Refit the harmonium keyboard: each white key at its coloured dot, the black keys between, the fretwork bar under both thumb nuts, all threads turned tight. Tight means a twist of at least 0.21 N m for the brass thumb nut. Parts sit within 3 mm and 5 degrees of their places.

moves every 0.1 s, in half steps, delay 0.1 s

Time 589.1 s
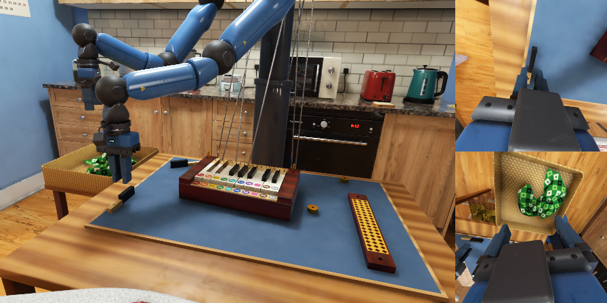C519 R388552496500600500485500599094e442517550 L437585417500600500597500476019e497507465

R500516500e500516500 L500516500e502518500
Le500502500
R502498502
hold
hold
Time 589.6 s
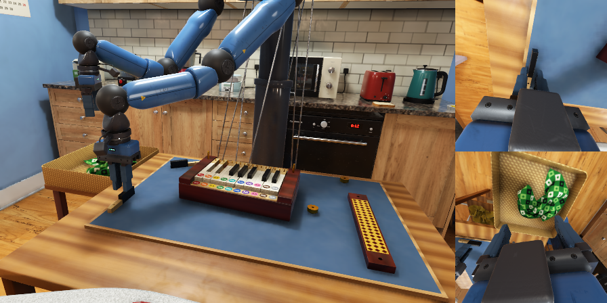C519 R388556496500600500485500599094e442521550 L437589417501600500597500476019e497511465

L502506500
L502510498
L502514498
L502516500
L502514502
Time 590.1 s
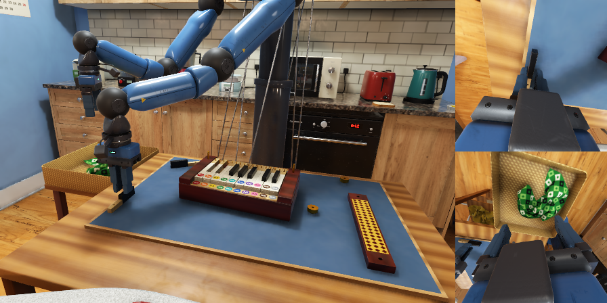C519 R388557496500600500485500599094e442521550 L437591416501600500597500476019e497510464

L502510502
L500506500
hold
L500500500
L500500500500500502487
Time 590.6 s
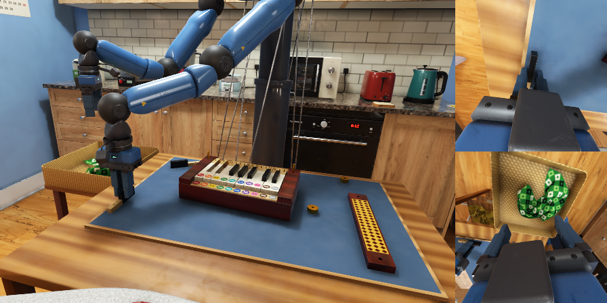C519 R388557496500600500485500599094e442521550 L437594417501600500597500476019e496509463

hold
hold
hold
hold
hold
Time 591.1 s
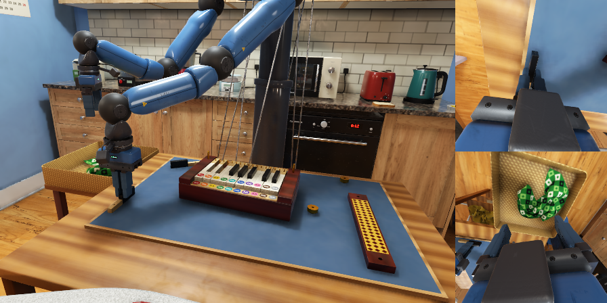C519 R388557496500600500485500599094e442521550 L437594416500600500597500476011e497509463

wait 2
R500496500 L500494500e498494500
R500482500e500482500 L500482500e498480500
R500466500e500468500 L500466500e500468500
R502456502e500460500 L502456502e502464502
R502460502e502460502 L502460502e500458500
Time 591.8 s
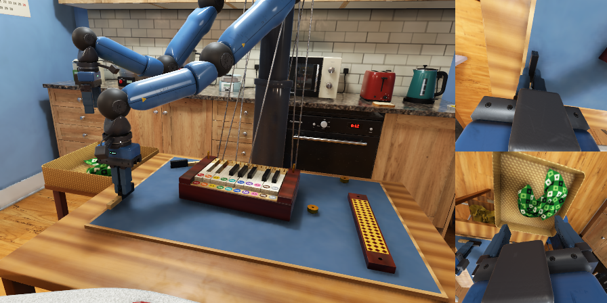C519 R387553496500600500485500599094e442517550 L437590416500600501597500476011e497506463

R502474502e502470502 L502472502e496464498
Le498486500
hold
hold
hold
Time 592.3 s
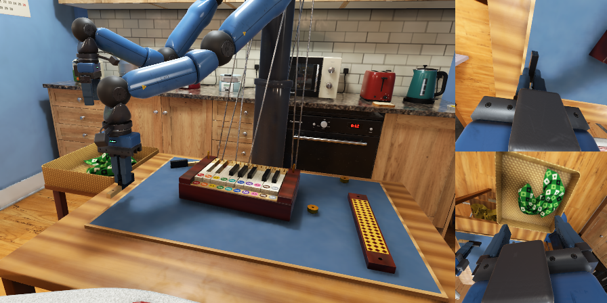C519 R388547497500600500485500599094e442511550 L437584417500600501597500476011e497499464

L500498500
L502490500500498500500
R500498500 L510470504500486500500
R500498500 L522452508500472500500
L542456517500448500500
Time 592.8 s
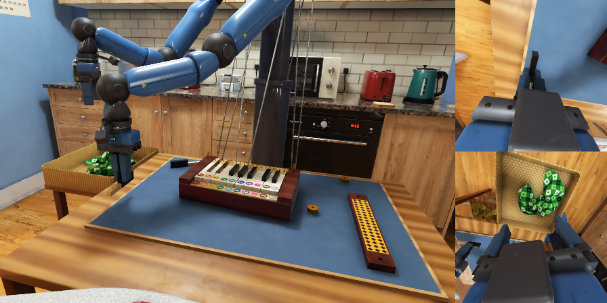C519 R388547496500600500485500599094e442511550 L438581417500600500598500481011e499502465

L560468525500424498500
L570484529500410498500
L574494529500402500500
L576500529502400500500
L576500529502402498500
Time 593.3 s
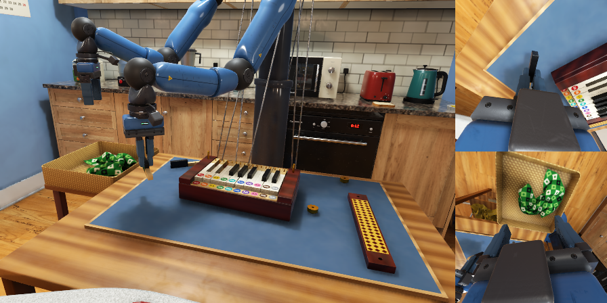C519 R388547496500600500485500599094e442511550 L454574423499600500586501550011e515519475

L574500529500402498500
L574500529500402500500
L574500529502400500500
L574500529502400500500
L574500529500402498500
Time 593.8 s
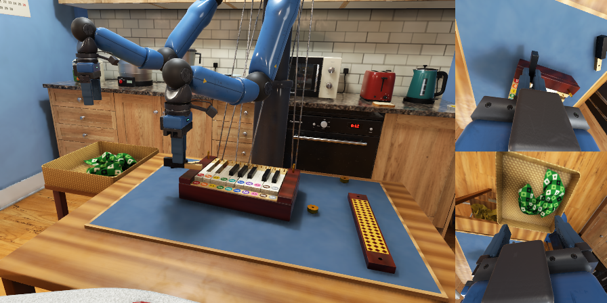C519 R388547496500600500485500599094e442511550 L475574430499600500509500600011e531528486

L574500529500402498500
L574502529500402500500
L572502529500404500500
L562500525502414500500
L550502519502430500500
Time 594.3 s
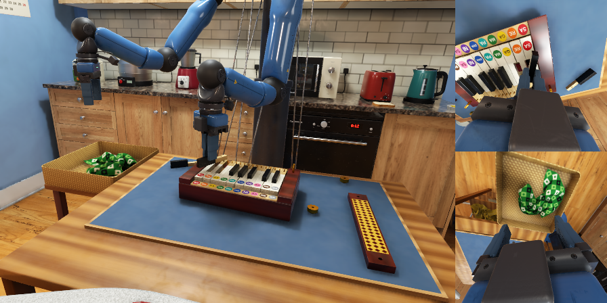C519 R388547496500600500485500599094e442511550 L495574438499600499424500565011e545533499

L532504512500458498500
L514502506500482498500
hold
hold
L500500500500500500500
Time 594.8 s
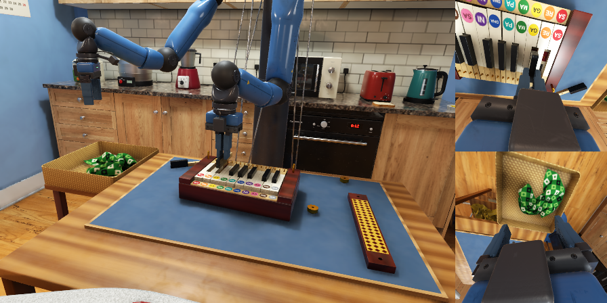C519 R388547496500600500485500599094e442511550 L503574441500600500406500534011e549533504

L500500500
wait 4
L500502498
L500506498
L500508498
L500510500
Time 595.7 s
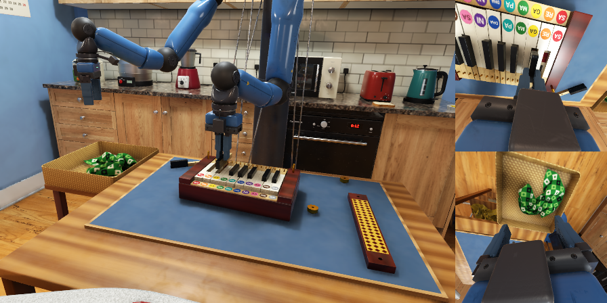C519 R388547496500600500485500599094e442511550 L503575441500600500406500534011e549533504

L500510500
L500510502
L500510502
L500510500
L500510500
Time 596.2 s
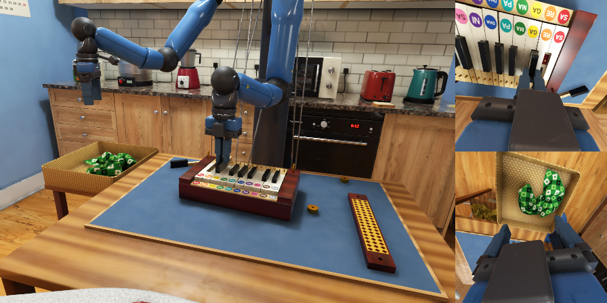C519 R388547496500600500485500599094e442511550 L503578441500600500406500534011e549533504

L500510500
L500510500
L502506500
hold
L500500502500500500510
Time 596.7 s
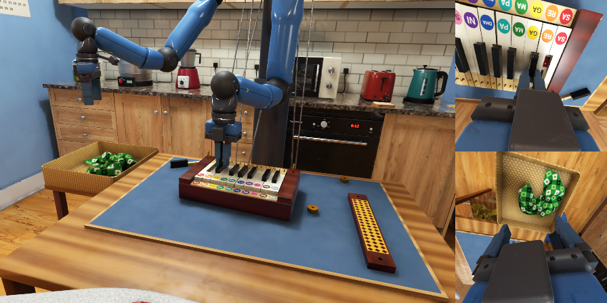C519 R388547496500600500485500599094e442511550 L503581441500600500406500534011e550533504

L500500502500500500504
L500500500
hold
hold
hold
hold
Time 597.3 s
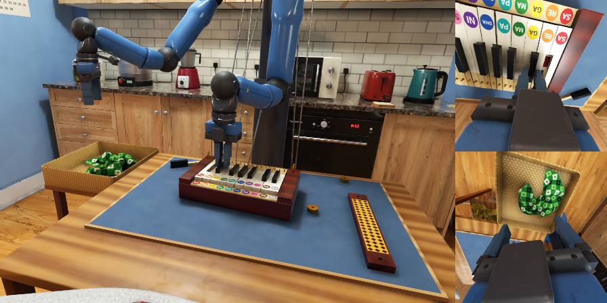C519 R388547496500600500485500599094e442511550 L503581441500600500406500534015e550533505

hold
L500480500
L498460502
L488462514500508500500
L472472530500520500504
L451484553500534500500
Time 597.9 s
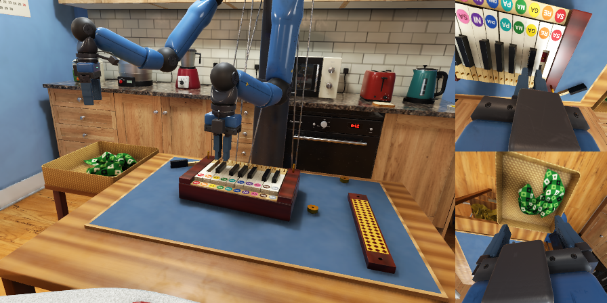C519 R388547496500600500485500599094e442511550 L502575442500600500407500536015e549533504

L433496571500546500500
L423500581500554500500
L419502587500556500500
L419510589502556500500
L421524583502556502500
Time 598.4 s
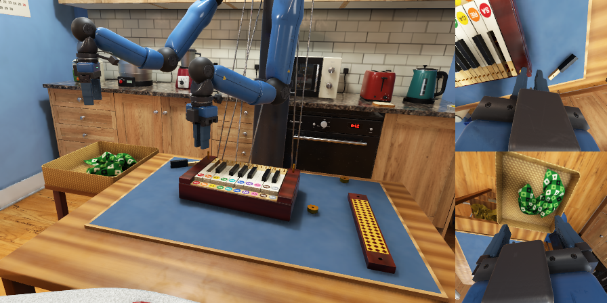C519 R388547497500600500485500599094e442511550 L483573462500600499431501573019e548533505

L433546569502546502500
L451564553502534500500
L472562532500520502500
L488548514500508502500
L498526504
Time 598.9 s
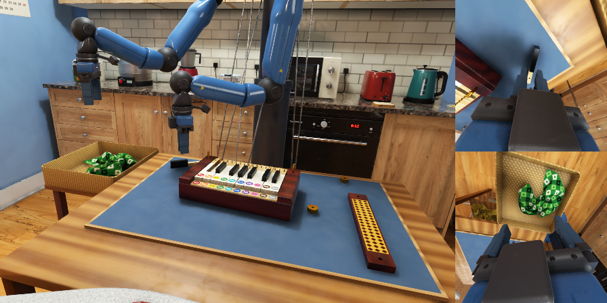C519 R388547497500600500485500599094e442511550 L468586479500600499463501593019e543533505

L500508500
hold
hold
hold
L500506500500502500500
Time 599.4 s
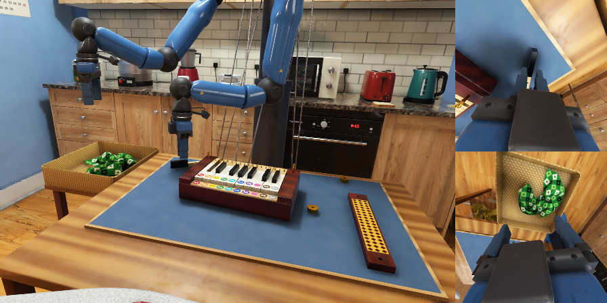C519 R388547496500600500485500599094e442511550 L468589479500600500464500593019e543533505

L502512498
L502514498
L500516500
L500514502
L500510500
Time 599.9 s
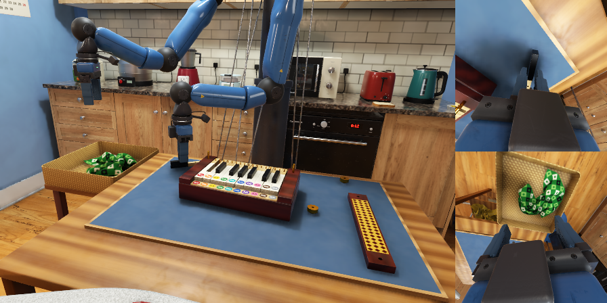C519 R388547496500600500485500599094e442511550 L468593479500600500465500594019e543533505

L500506500
L500504500500500500487
hold
hold
L500498500
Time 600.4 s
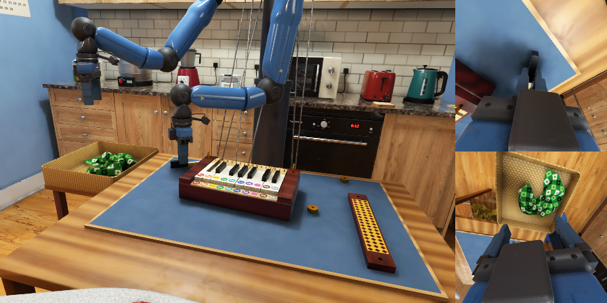C519 R388547496500600500485500599094e442511550 L468594479500600500465500594012e543533505

L500494500
L500472500
L500444500
L504414496500498500500
L510398490500492500500
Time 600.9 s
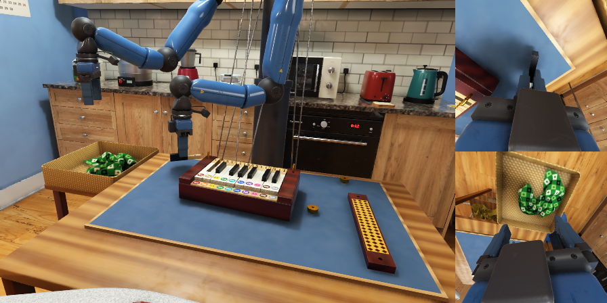C519 R388547496500600500485500599094e442511550 L468585479500600500465500593011e543533505

L526416468500476500500
L547444443502460500500
L567472421502446498500
L577492407500436498500
L582502403498432500500
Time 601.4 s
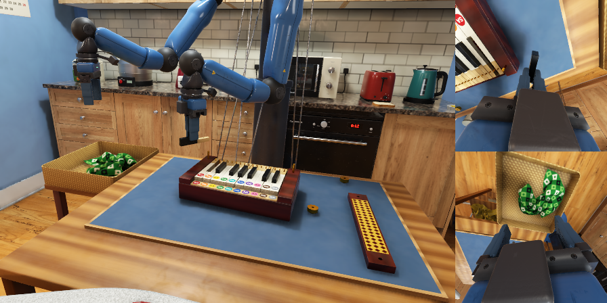C519 R388547497500600500485500599094e442511550 L480569464500600501434499576011e545533504

L579506407498434498500
L563514425498446498500
L545522445498462498500
L524524470498478500500
L508520490
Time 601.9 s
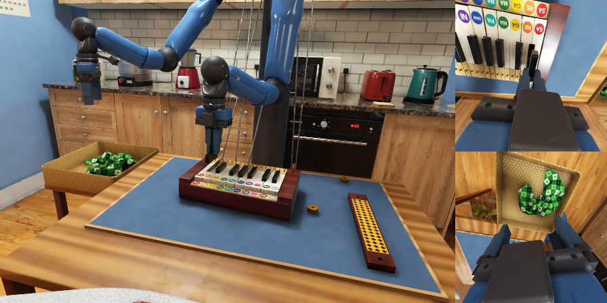C519 R388547496500600500485500599094e442511550 L496572444500600500407500535011e547533502

L502512498
hold
hold
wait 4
L500500500
L500502500
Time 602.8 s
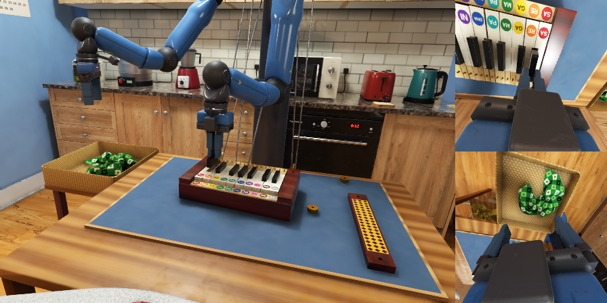C519 R388547496500600500485500599094e442511550 L497575443499600500406500534011e548533503

L500506498
L500508500
L500510500
L500510500
L500510500
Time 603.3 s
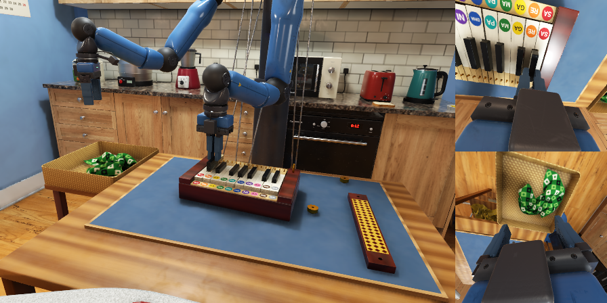C519 R388547496500600500485500599094e442511550 L497577443499600500406500534011e548533503

L500510500
L500510500
L500510500
L500510500
L500510500
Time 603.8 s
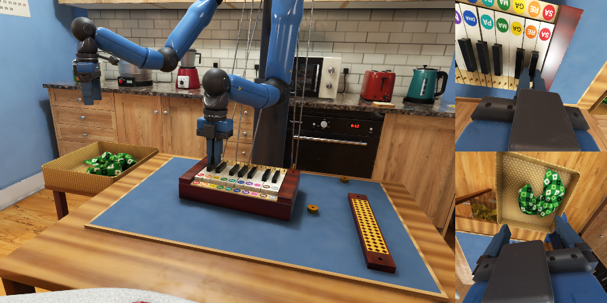C519 R388547496500600500485500599094e442511550 L496580443499600500406500534011e548533503

L500506500
L500504500
L500504500500500500510
L500504500500500500504
hold
hold
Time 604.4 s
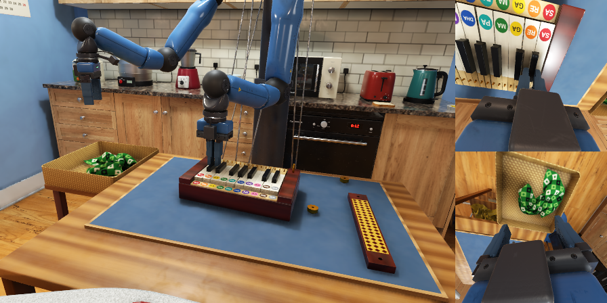C519 R388547497500600500485500599094e442511550 L496581443500600500406500534019e548533503

hold
hold
hold
hold
hold
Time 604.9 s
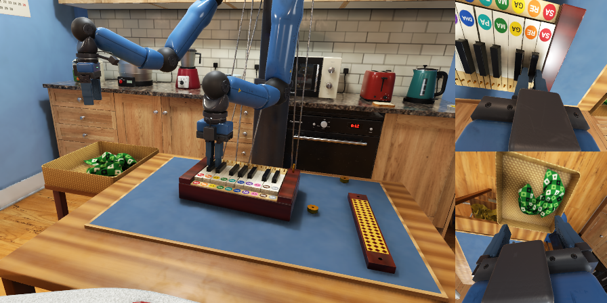C519 R388547497500600500485500599094e442511550 L496581443500600500406500534015e548533503

L500486500
L504476498
L518480490
L538488481500498498540
L571494463500498498540
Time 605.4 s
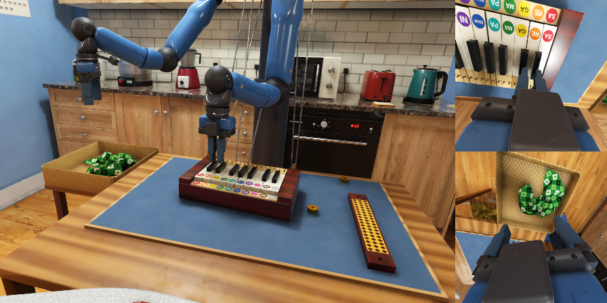C519 R388547496500600500485500599094e442511550 L499577441500600500406500534015e548533503

L601498448500498500540
L615500442500496500540
L621500438500496500535
L621500436
L621500436498498498500
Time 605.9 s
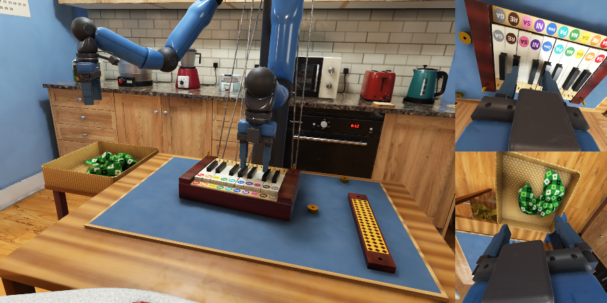C519 R388547496500600500485500599094e442511550 L528577426499600500405499531056e550533502

L621500436498496498500
L621500438500496498500
L621498436500496498500
L623498436
L623500436498498498500
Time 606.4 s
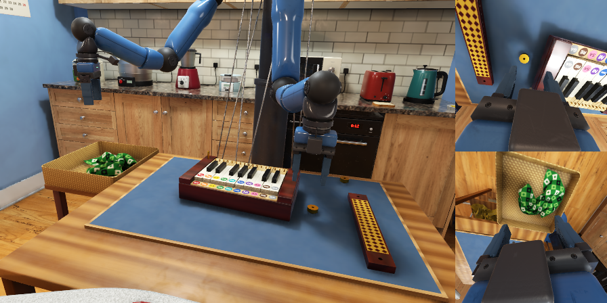C519 R388547497500600500485500599094e442511550 L561577408499600500404499528058e553531488

L619506436498496498500
L605528444500496498500
L585550455
L552556473
L522548488
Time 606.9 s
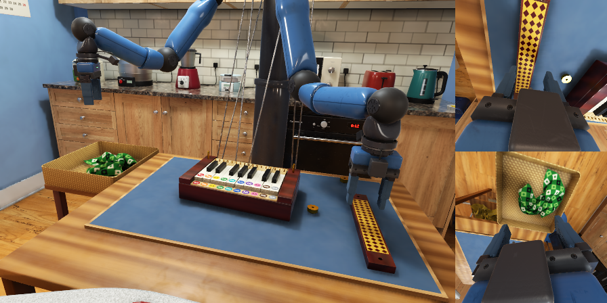C519 R388547496500600500485500599094e442511550 L589585393499600501403499526058e564524470

L506526496
hold
hold
L500500500
hold
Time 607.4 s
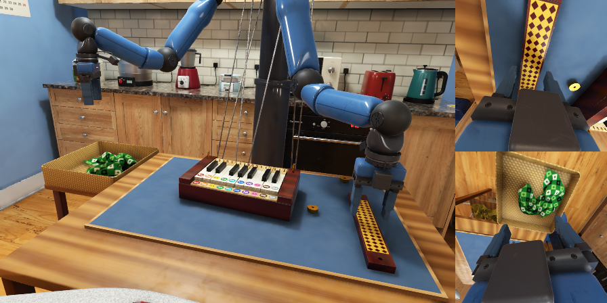C519 R388547497500600500485500599094e442511550 L590590392500600500403500526058e565523468

hold
hold
hold
L500506500
L500512498
L500518498
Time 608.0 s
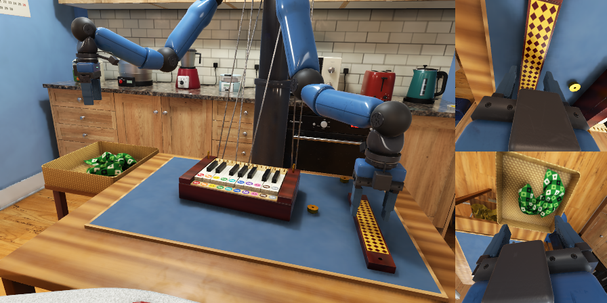C519 R388547496500600500485500599094e442511550 L590591392500600500403500526058e565523468

L500520500
L500516500
L500510500
L500506500
L500504500500500500481
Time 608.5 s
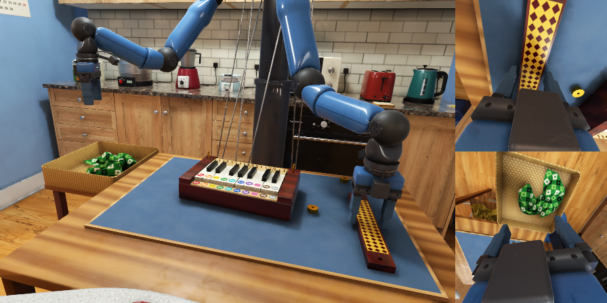C519 R388547496500600500485500599094e442511550 L590595392500600500403500526058e566523467

hold
hold
hold
hold
hold
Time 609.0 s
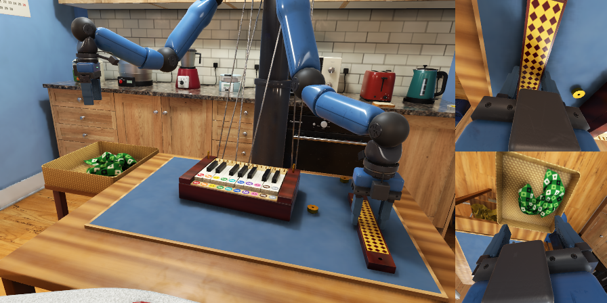C519 R388547496500600500485500599094e442511550 L590596392500600500403500526048e566522466

L500494500
L500468500
L500436502
L494406506500504500500
L484392514500512500500
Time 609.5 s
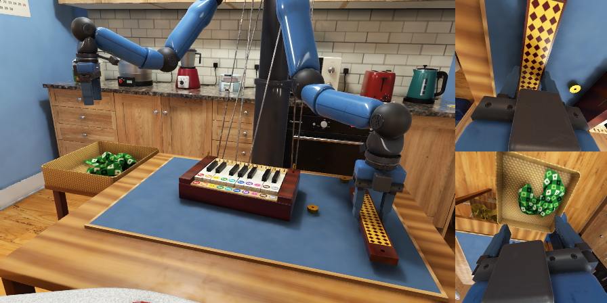C519 R388547496500600500485500599094e442511550 L590589392500600500403500526048e565523468

L455416535500530500500
L427452557502548500500
L405480573502564500500
L393494580500574502500
L391500584502576502500
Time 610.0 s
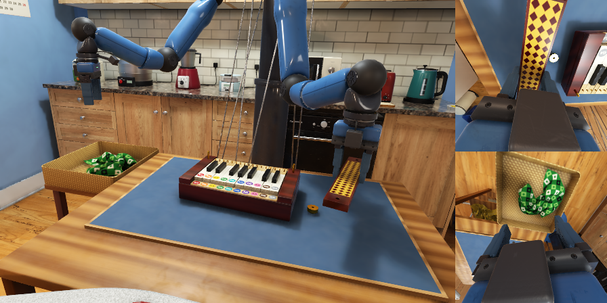C519 R388547496500600500485500599094e442511550 L575570403501600500419501558048e558529480

L391500586502576500500
L391500586500576500500
L391502584500576502500
L391502584502576502500
L393502584502574500500
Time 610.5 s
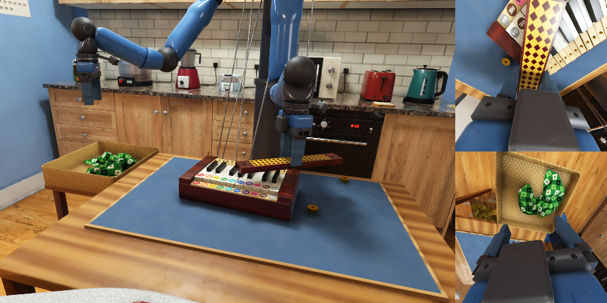C519 R388547496500600500485500599094e442511550 L546570427500600499478501598048e552533504

L405502575502566500500
L423504561502554502500
L453504537502534502500
L480504516502516502500
L492504506
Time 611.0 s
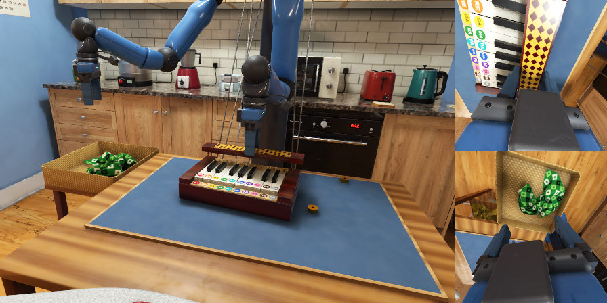C519 R388547497500600500485500599094e442511550 L523570445501600500532500595048e555533515

hold
hold
hold
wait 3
L500500500
L500504502
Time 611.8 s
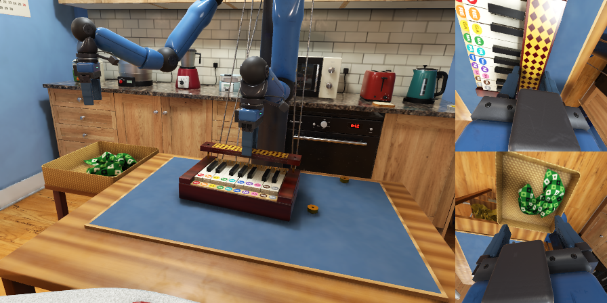C519 R388547496500600500485500599094e442511550 L522571446500600500534500594048e556533515

L500506504
L500508502
L500508500
L500508500
L500508500
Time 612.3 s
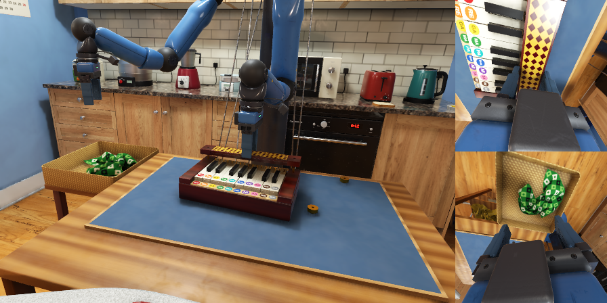C519 R388547497500600500485500599094e442511550 L522573446501600500534500594048e556533516

L500508500500500502500
L500508500
L502510500
L502508502
L502506504
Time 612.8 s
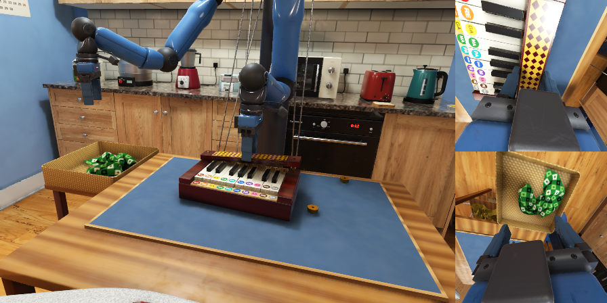C519 R388547497500600500485500599094e442511550 L522576446500600500534500594048e556533516

L500504502
L500502500
L500502498
L500502500
L502504502
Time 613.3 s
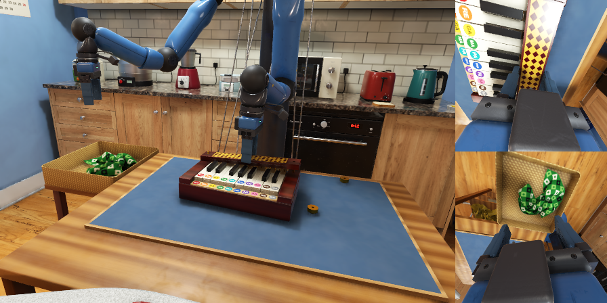C519 R388547497500600500485500599094e442511550 L522577446499600500534500594048e556533517

L502506502
L502508502
L502510500
L500498500500500500500
hold
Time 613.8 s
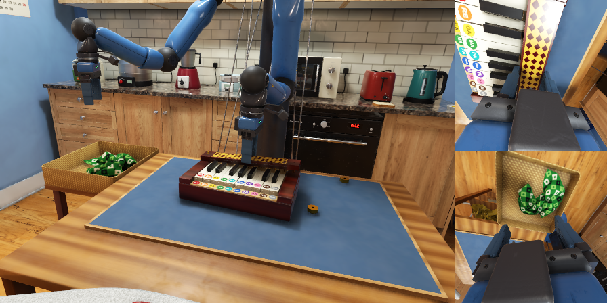C519 R388547497500600500485500599094e442511550 L522577446499600500534500594048e556533517

hold
hold
hold
hold
L500500500500500500510
